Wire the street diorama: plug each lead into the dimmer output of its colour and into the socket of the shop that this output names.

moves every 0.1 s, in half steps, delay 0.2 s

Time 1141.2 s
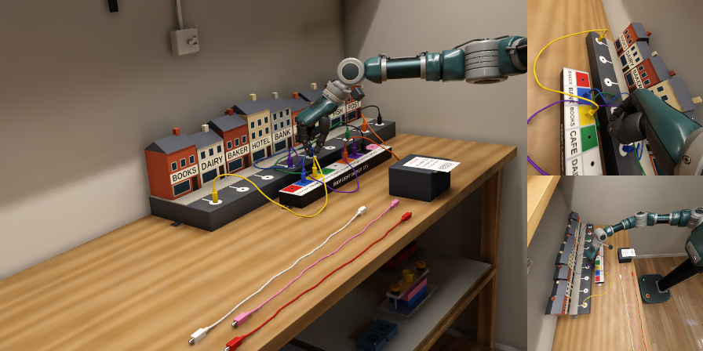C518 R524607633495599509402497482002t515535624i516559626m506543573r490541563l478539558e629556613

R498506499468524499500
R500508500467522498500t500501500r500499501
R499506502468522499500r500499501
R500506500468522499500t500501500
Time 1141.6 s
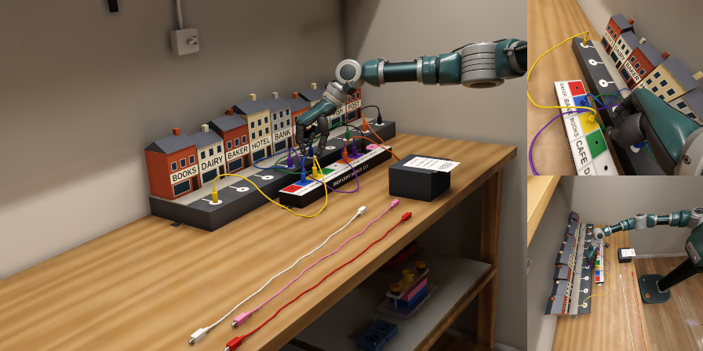C518 R524609632496599487400495499008t515531624i515563626m506544574r490541565l478539560e626557611

R501508498471522499500
R501506498477518498500
R500504500481514499500
hold
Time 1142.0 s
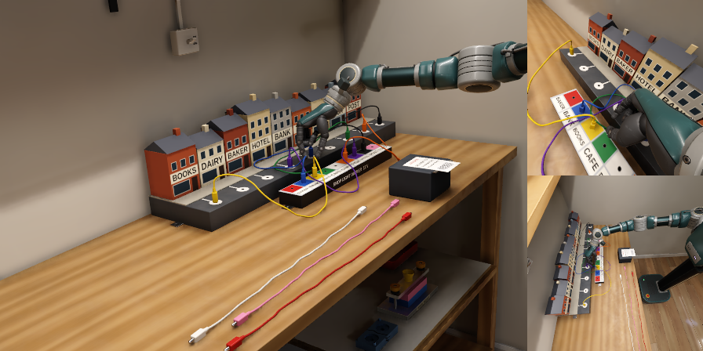C518 R523610632492593465401498516007t515532624i515563626m506544574r490540566l478539560e624559609

hold
hold
hold
hold
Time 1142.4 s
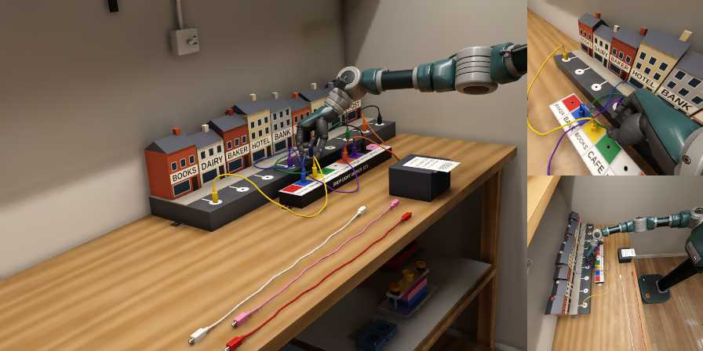C518 R523611632490590458402500522006t515532624i515563626m506544574r490540566l478539560e622559607

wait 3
R504496495
hold
R504498495
hold
hold
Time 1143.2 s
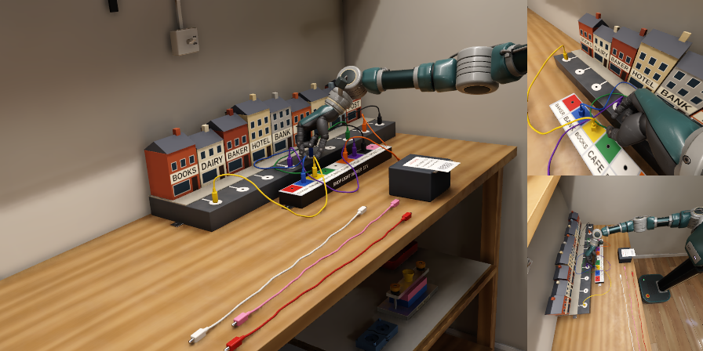C518 R523611632490590458402500522006t515532624i515563626m506544574r490540566l478539560e623559608

R501508488
R502520484
R501526481
R500526483500502500500
R500524483
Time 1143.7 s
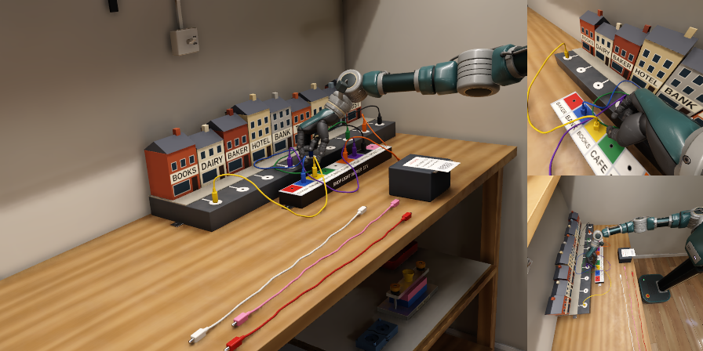C518 R523614631491590458402500522006t515532624i515563626m506544574r490540566l478539560e623560608

R500522483t500501500i500497500
R498514486t500503500i500495500
R493506490
R489502492500500500500t500503500i501495500
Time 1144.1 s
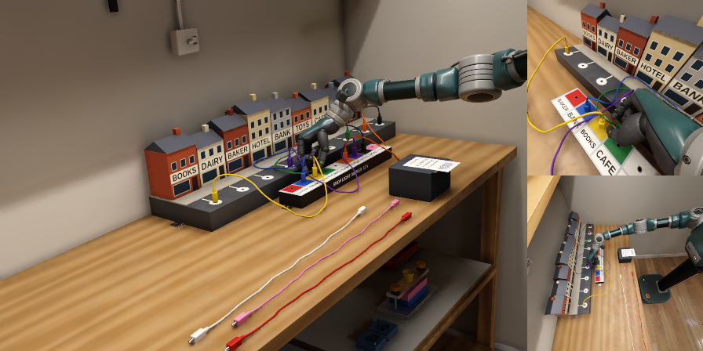C518 R523619628490590458403500523005t515532624i515561626m506544574r490540566l478539560e624564607

R487502491t500504500i501495500
Ri501494500
Rt500504500i501494499
Rt500505500i501494499
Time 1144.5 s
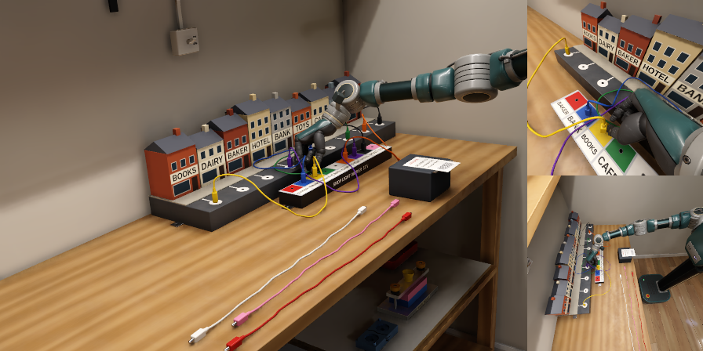C518 R520619627490590458403500523000t515535624i516555626m506544574r490540566l478539560e620563604

Rt500505500i501495499
Rt500506500
Rt500508499
Rt500509499i500496499
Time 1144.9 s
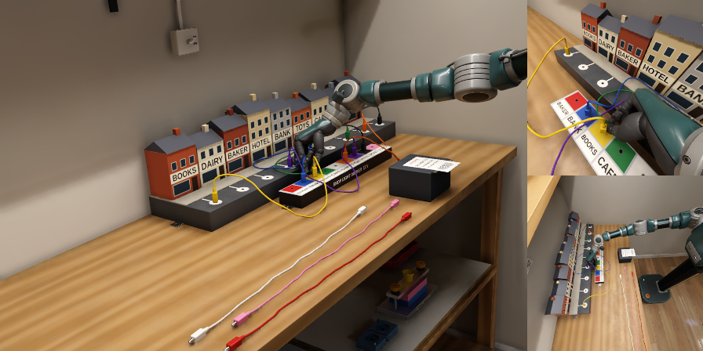C518 R521619627490590458403500523000t515536625i517551626m506544574r490540566l478539560e620563604

Rt500510499
Rt500508498
Rt501512496i502490497m500500498r500500498l501501498
R501504496t501518494i502484494m500500497r500500497
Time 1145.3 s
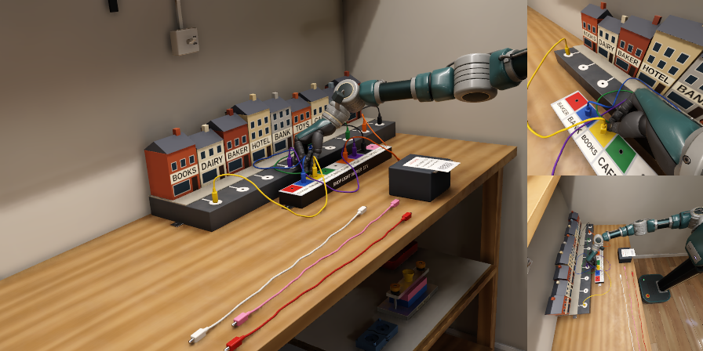C518 R520619627490590458403500523000t515538626i517552626m506544574r490540566l478539560e620563604

R502496497t501519494m500500497l501501497
R507484500i503485494m500500497r500500497
R508474503t501517495i503487495m500500497r500500497l500500498
R510470507t501513496i502490497m500500497l500500498
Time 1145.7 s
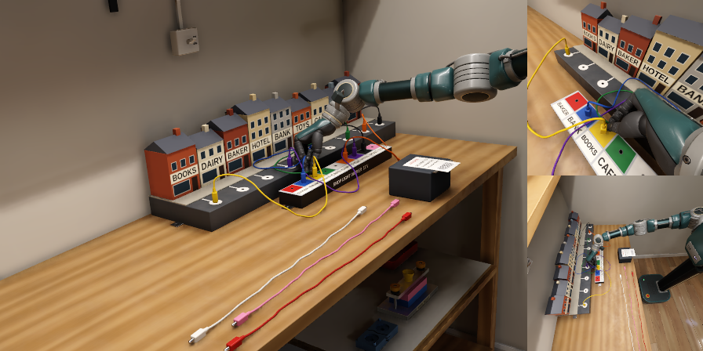C518 R520618627491590458403500522000t515538626i517551625m506544571r490540563l479540557e620563604

R510468507t499512497i499491497m500500497r500500497l500500498
R511466508r500501498l500501498e508482513
R511468508e506480512
R510472507
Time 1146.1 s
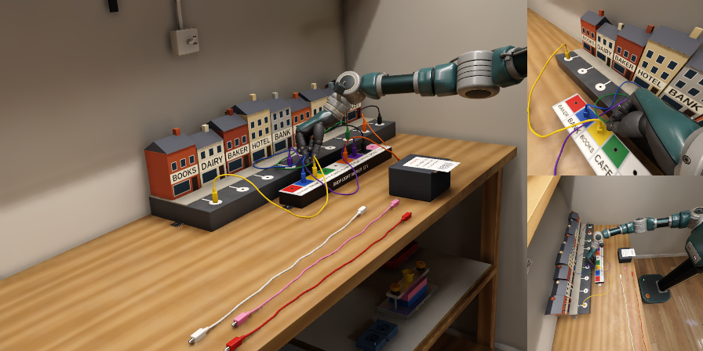C518 R522613629490590458403500523000t515539626i517552626m506544567r490540560l479540554e623561607

R508482503
hold
hold
hold
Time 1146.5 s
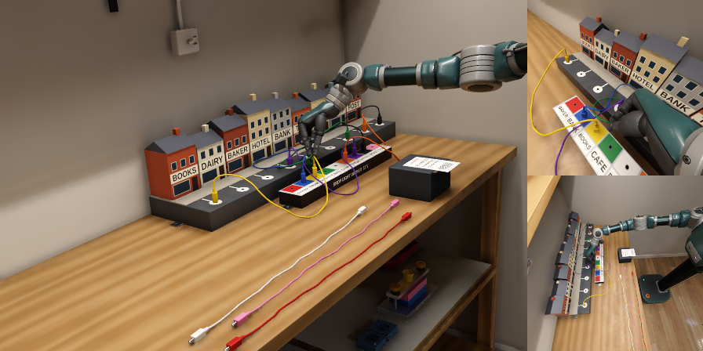C518 R524608631490590458403500523000t515539626i516552626m506544566r490541559l478541554e625558610

hold
R504492495505504496500
R507484493512510494500
R513474492519516491500
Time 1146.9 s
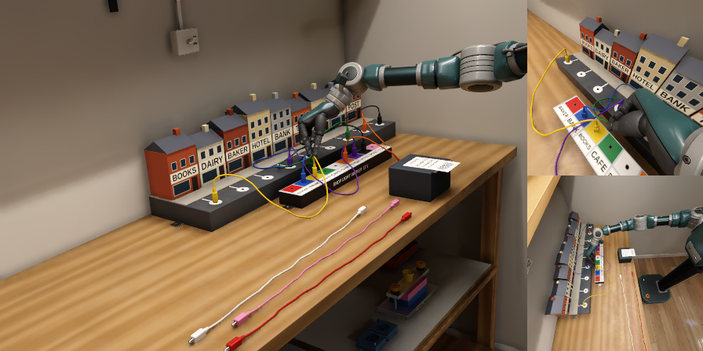C518 R524608631490590458403500523000t515539626i516552626m506544566r490541559l478541554e625558610

R514474491523518489500
R515476489524520488500t501513496i502489496
R517482487524522488500t501514496i502488496m500501499r500501499
R521490485527522487500t501516495i502487495m500501498l500500499
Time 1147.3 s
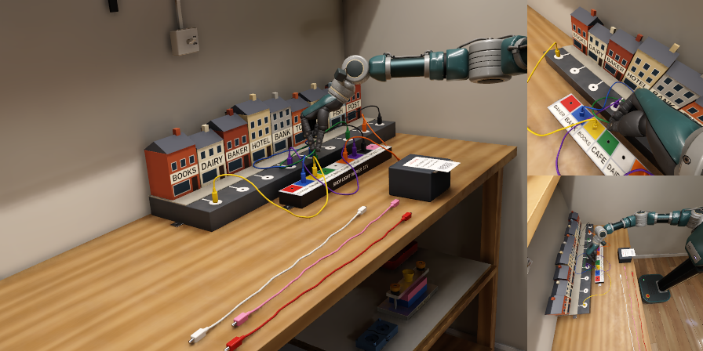C518 R526604631493596472406503534000t515539626i516552626m506544566r490541559l478541554e632555615

R522494486527522487500t501518495i503486495m500501498r500501498l500501498e505472511
R522498486525522486500t501519494i503484494m500500498
R524500488525522486500t501519494i503483493r499501498
R522502486524522488500m500500499l500500499
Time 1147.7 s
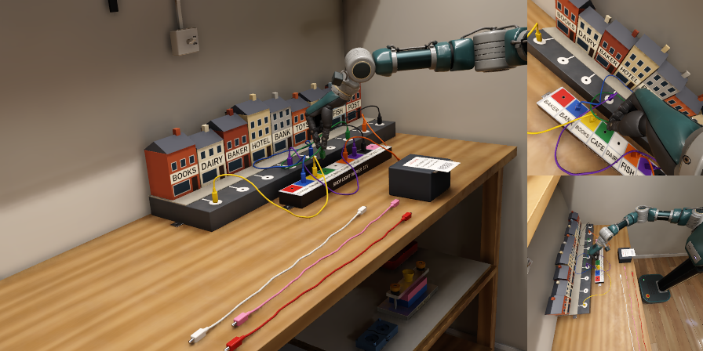C518 R530602629499600491413503549000t516539626i519552626m506545565r490542558l478541552e636550618

R521502488523520489500
R517502490519516491500
R511500491515512493500t501515495i503486495m500500499
R506500495508506496500t500512496i502489496m500500501r500500501l501500501
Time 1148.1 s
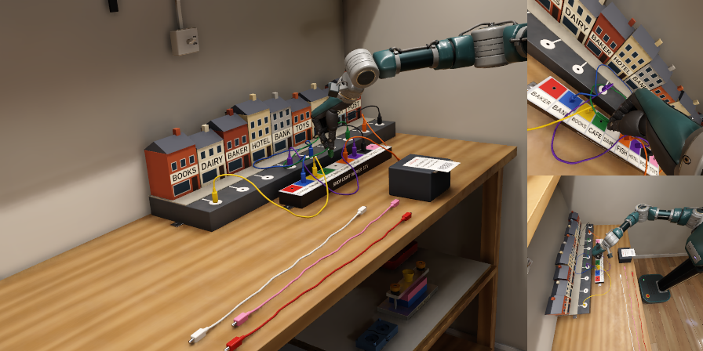C518 R535602628507600507421501562000t515540626i516553626m506545563r490543556l478542551e635547618

Rm500500502r500499502l501499502
hold
Rm500499502r500499502
Rl500500501
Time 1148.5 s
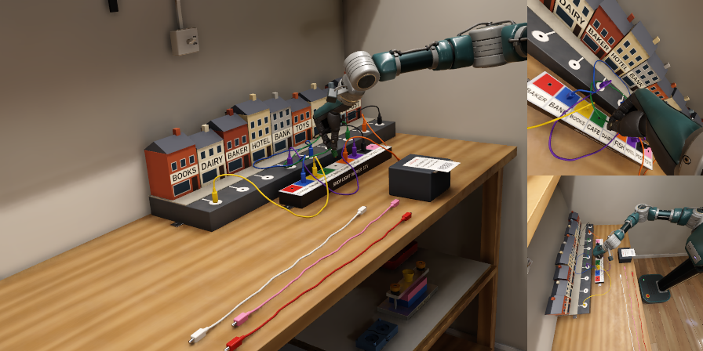C518 R536602628509599511424500565000t515540626i517553626m506545565r490542558l478541552e634547617

hold
Rm500500501
hold
hold
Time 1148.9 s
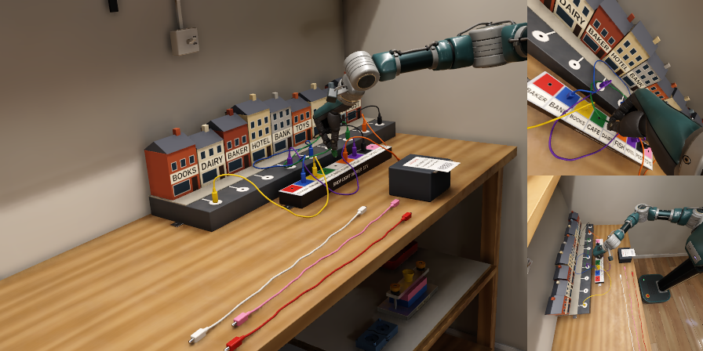C518 R536602628509599511424500565000t515540626i517553626m506544566r490541559l478541554e634547617

hold
hold
R500500497
hold
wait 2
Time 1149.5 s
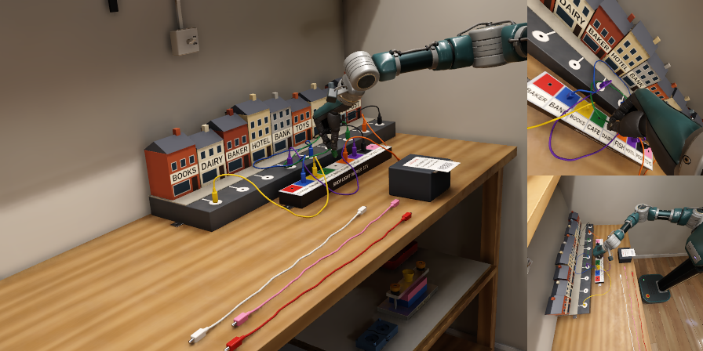C518 R536602628509599511424500565000t515540626i517553626m506544567r490541559l478541554e633547617

R501512496504502498500
R500524493505504496500
R501532491506506495500
R501530491506506495500
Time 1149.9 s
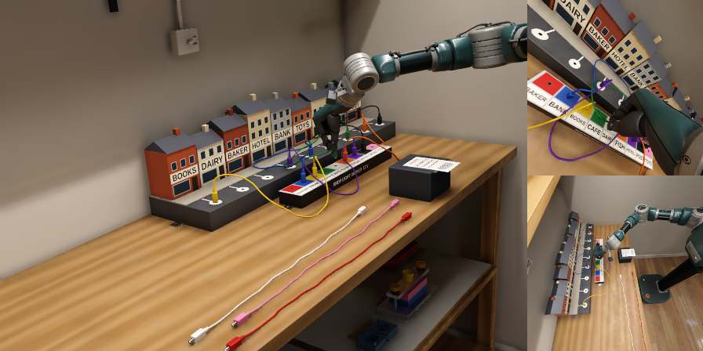C518 R536604627510599513424500565000t515540626i517553626m506544567r490541559l478541554e633547617

R500528490505504496500
R500526490504502498500e489508492
R499524492501502498500e490504493
R497520490
